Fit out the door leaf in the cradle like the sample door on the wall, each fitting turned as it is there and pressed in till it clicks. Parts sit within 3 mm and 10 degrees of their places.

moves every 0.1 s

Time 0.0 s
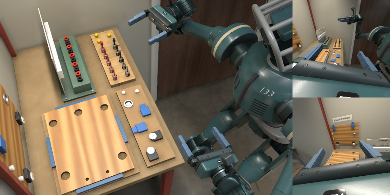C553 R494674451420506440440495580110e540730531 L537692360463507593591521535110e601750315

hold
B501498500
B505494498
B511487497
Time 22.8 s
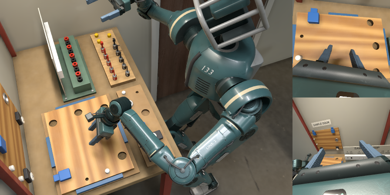C553 R452674483416506446445495584110e502730560 L447756396441580492487501599056e529729346

L530501546500508499500
L529501546501508499500
L529501546501508499500e491501513
L530501546500508499500
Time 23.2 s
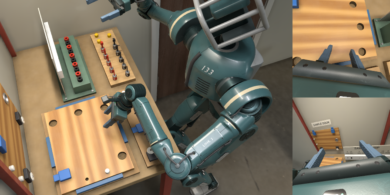C553 R452674483416506446445495584110e502730560 L458756413441581498497500600056e526731350

L530501546500508499500
L530501546500508499500
L529502545500508499500
L528502543500508499500
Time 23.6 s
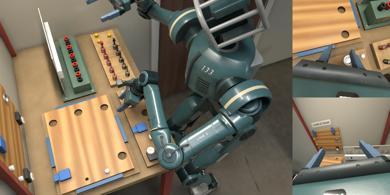C553 R452674483416506446445495584110e502729560 L472757433442581505509501600056e521732360

L522502533500506499500
L514502522500504499500
L507502510
L502500503
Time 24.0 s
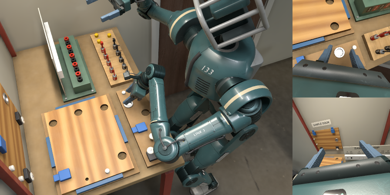C553 R452674483416506446445495584110e502729560 L479758443444582508516501599056e519733366

hold
hold
L499505500
L500512500
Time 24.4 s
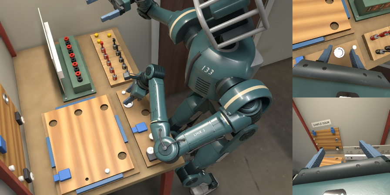C553 R452674483416506446445495584110e502730560 L479759443444582508516501599056e519734366

L500520499
L500524499
L500521500
L500515500
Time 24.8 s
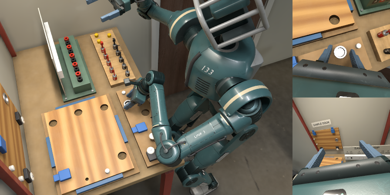C553 R451674483416506446445495584110e502730560 L479768443444582508516501599056e521738365

L500508500
hold
hold
L500501500500500500460
L500501500500500500460
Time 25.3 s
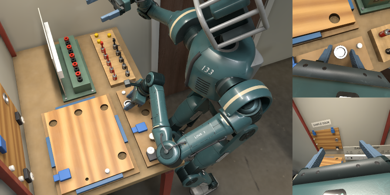C553 R452674483416506446445495584110e502730560 L479769443443582509516501599056e521739365

L500501500500500500460
L500501500500500500460
L500500500500500500490
L500493500500500500490
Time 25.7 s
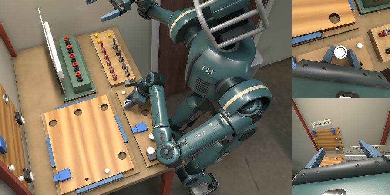C553 R452674483416506446445495584110e502730560 L479769443443582509516500599043e521739365

L499483500500500500490
L497473500
L493470498
L480479494
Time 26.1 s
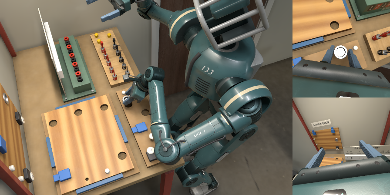C553 R452674483416506446445495584110e502730560 L477759443443582509516501599043e519734366

L465491490
L455497487
L450499485
L448500484
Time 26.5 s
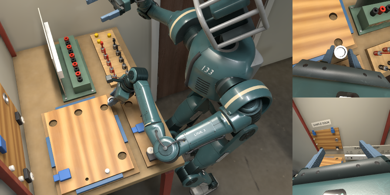C553 R452674483416506446445495584110e502730560 L459756438444582508516501599043e518730365

L448501485
L449503485
L451505486
L462505489
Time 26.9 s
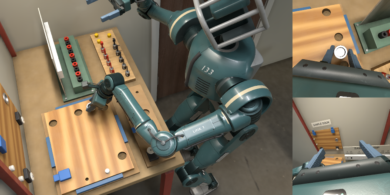C553 R452674483416506446445495584110e502729560 L437758431444582508516501599043e515727369

L475504493
L488502497
L496501499
hold
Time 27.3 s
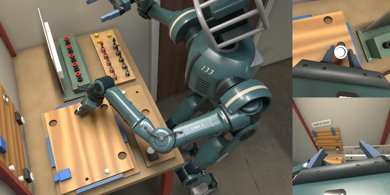C553 R452674483416506446445495584110e502729560 L431759430443582508516501599043e514726372

hold
L493504501
L486507502
L485508503
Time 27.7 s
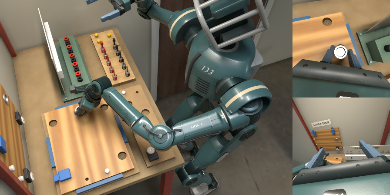C553 R451674483416506446445495584110e502730560 L427761430443582508516501599043e514726374

L489507502
L494507501
L498508500
L500508500
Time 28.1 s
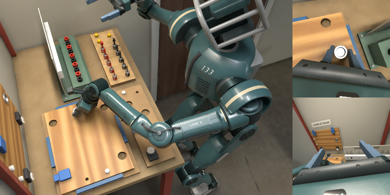C553 R452674483416506446445495584110e502730560 L425764431443582508516501599043e513726377

L500507500
L500505500
hold
hold
L501502500500500499510
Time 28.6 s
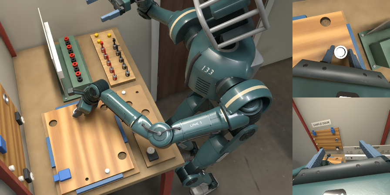C553 R452674483416506446445495584110e502730560 L424765431443582508516501599043e513727377

hold
hold
hold
L499497500
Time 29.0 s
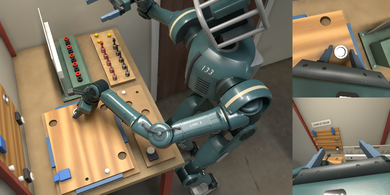C553 R452674483416506446445495584110e502730560 L425766430444582508516501599053e513727377

L499492500
L499490501500500500475
hold
hold
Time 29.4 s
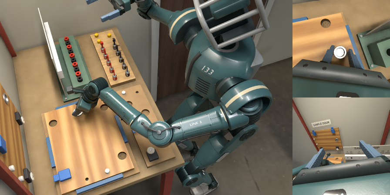C553 R452674483416506446445495584110e502730560 L424763431444582508516501599039e513726378

hold
hold
hold
L500502499
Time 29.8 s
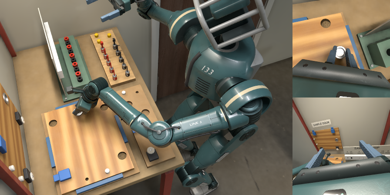C553 R452674483416506446445495584110e502730560 L424763431444582508516501599028e513726378

L501507499500500499500
L501513499500500498500
L501516499500500498500
L501522498499500497500
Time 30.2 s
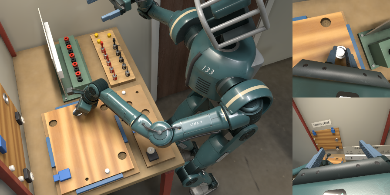C553 R452674483416506446445495584110e502730560 L424764430444582509516501599028e513727378

L502527498499499496500
L502529497499499495500
L502529498
hold
hold
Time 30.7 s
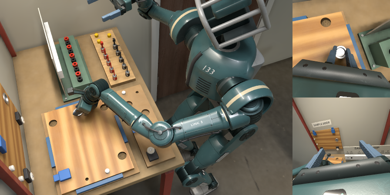C553 R453674483416506446445495584110e502730560 L425764430443582508516501599028e513727378

L502518498
L502506498
L502490498
L504475500500500497506
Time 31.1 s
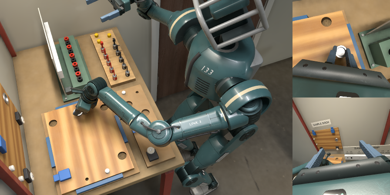C553 R451674483416506446445495584110e502730560 L425762430447584507515501599028e513725378

L511474506
L521487512500500500500
L532496519500500501500
L541499525500500501500
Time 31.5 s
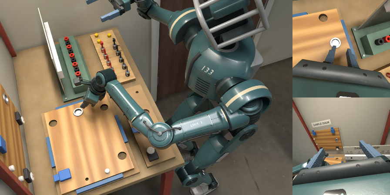C553 R451674483416506446445495584110e502729560 L434756435446584508516501599034e513723375

L545500527500500501500
L545501527500500502500
L545501527e502511504
L546501528500500501500
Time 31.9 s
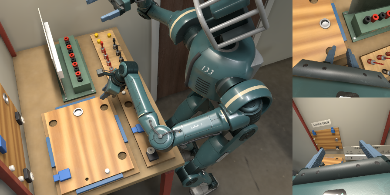C553 R451674483416506446445495584110e502729560 L456756448444582508516501599034e514727374

L545501528500500501500
L542502526500500501500
L532502519
L521501513e498498507
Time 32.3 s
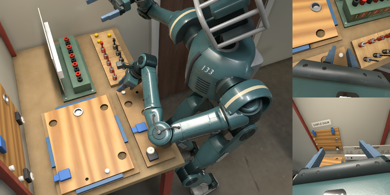C553 R452674483416506446445495584110e502730560 L472756457442581508516501599034e514730379

L510501506500500500500e498495503
hold
hold
hold
L500505500
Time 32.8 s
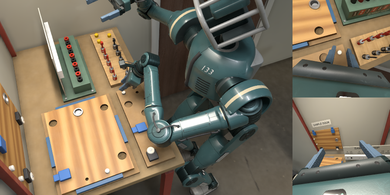C553 R452674483416506446445495584110e502730560 L473757458442581508516501599034e513729380

L500511500
L500519500
L499524501
L500522500
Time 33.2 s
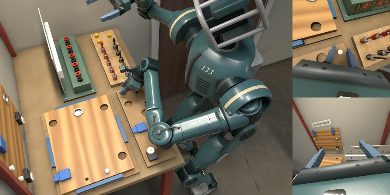C553 R452674483416506446445495584110e502730560 L473764458442581508516501599034e514732380

L500515500
L500507500
L500502500
hold
L500500500501500500466
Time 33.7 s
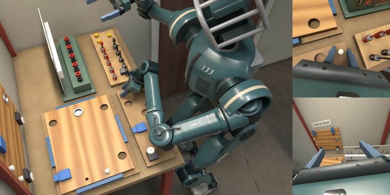C553 R452674483416506446445495584110e502730560 L473768458442581508516501599034e515734379

L500500500
hold
hold
hold
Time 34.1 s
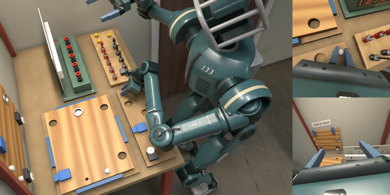C553 R452674483416506446445495584110e502730560 L473768458442581509516500599016e515734379

hold
L500496500
L500488500
L500478499
